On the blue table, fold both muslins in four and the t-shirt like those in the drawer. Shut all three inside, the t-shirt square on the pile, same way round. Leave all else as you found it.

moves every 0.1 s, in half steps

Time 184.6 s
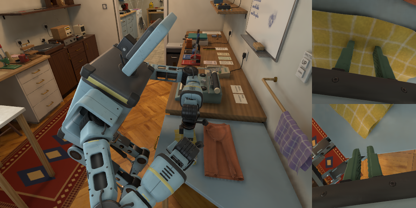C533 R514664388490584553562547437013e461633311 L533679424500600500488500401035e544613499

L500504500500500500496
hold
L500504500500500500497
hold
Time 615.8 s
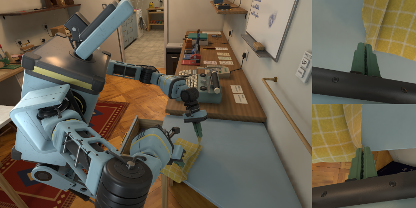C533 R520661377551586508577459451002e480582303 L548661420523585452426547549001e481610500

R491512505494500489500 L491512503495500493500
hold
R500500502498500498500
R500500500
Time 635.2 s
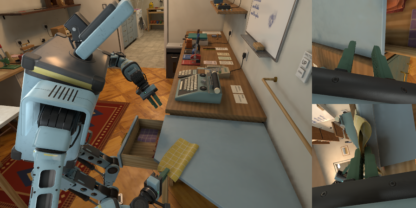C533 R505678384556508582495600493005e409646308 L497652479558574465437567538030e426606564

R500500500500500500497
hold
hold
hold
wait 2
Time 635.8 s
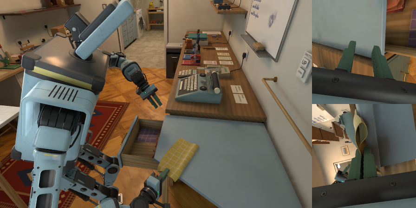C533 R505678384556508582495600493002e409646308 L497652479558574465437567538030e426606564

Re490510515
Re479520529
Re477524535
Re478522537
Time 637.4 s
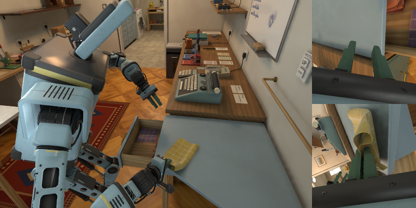C533 R508667388550543575476590464002e422634296 L497652479558574465437567538030e426605564

R511482510480502513500e519528523
R511484510480502513500e529524521
R510486512480500513500e539518520
R510486514480500513500e547514521
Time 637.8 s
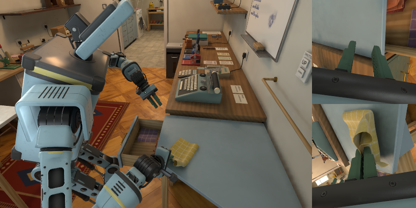C533 R510664391545559567467581451002e428639300 L497652479558574465437567538030e426606564

R510484514480500515500
R508488513480500515500
R508488513480500513500
R508488513480500513500
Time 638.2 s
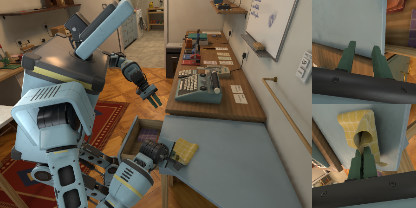C533 R512661394538573556459568439002e441641306 L497652479558574465437567538030e426606564

R508488513480500513500
R510488514480500513500
R510488514480500513500
R510488514480500513500
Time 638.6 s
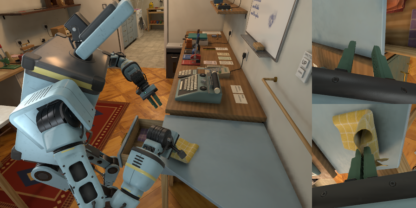C533 R514658397530585544453553430002e455642314 L497652479558574465437567538030e426606564

R510488516480500513500
R510488516480500513500
R510490516480500513500
R510492516482500513500
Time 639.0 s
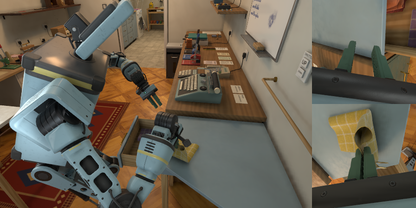C533 R516656400521593530448537423002e468640323 L497652479558574465437567538030e426606564

R510494516482500513500e553472536
R512498516480500513500e556460529
R512502516480500513500e552460530
R509506518480500513500e546464531
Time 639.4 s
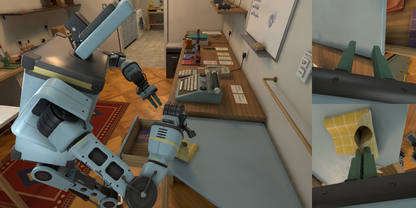C533 R519655404511598516445519418002e479633331 L497652479558574465437567538030e426605564

R511510518480500513500e543464535
R511514518480500513500e539466536
R511518518482500513500e537466538
R513520520482500513500e533468539
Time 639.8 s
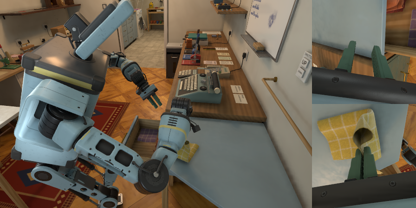C533 R521659408500600500444500417002e489625339 L497652479558574465437567538030e426606564

R513522520480500513500e532468545
R513522518480500511500e527468547
R513520518482500511500e525468548
R513518520482500511500e521468550
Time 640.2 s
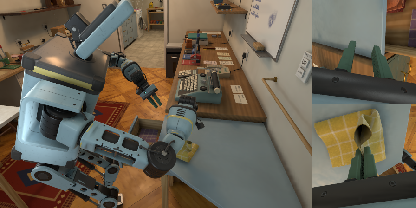C533 R524664412490599486445483418002e495618349 L497652479558574465437567538030e426606564

R511520520484500510500e519472551
R513520520486500510500e515472551
R513522520486500510500e512474556
R513522520487500508500e507480560
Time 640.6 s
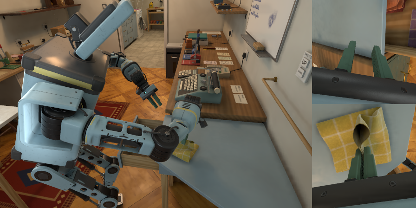C533 R527668417482595475447469421002e499612362 L497652479558574465437567538030e426606564

R513522518487500508500e499490561
R512520516489500506500
R508516513491500505500
R507512509493498503500
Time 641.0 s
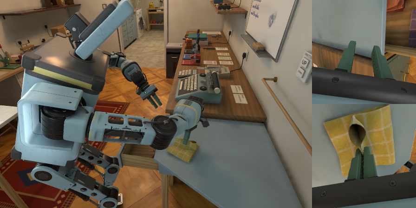C533 R529672420477592467449460424002e498611374 L497652479558574465437567538030e426606564

R503504505496498501500
hold
hold
R503504505
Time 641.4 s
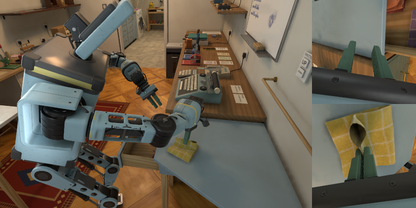C533 R530673420478591466449459424002e498611377 L497652479558574465437567538030e426606564

R507508509
R506510511
R506508511
R505506507
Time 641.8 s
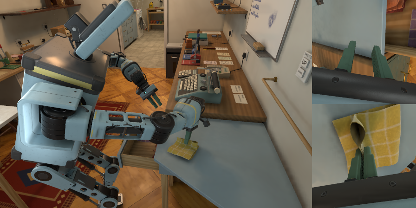C533 R531675423477591466449459424002e497611381 L497652479558574465437567538030e426606564

R502502502
hold
hold
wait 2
R502500500500500500510
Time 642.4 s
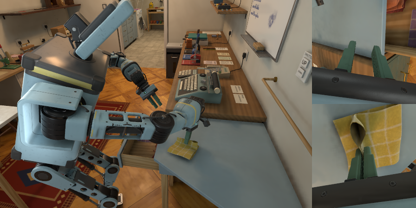C533 R531675423477591466449459424002e497611382 L497652479558574465437567538030e426606564

R502500502500500500514
R501500504
hold
R502500502
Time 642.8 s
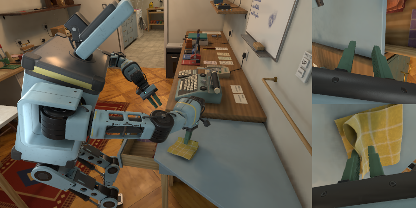C533 R532675423477591466449459424016e496610383 L497652479558574465437567538030e426606564

hold
hold
hold
R505500507504500499500
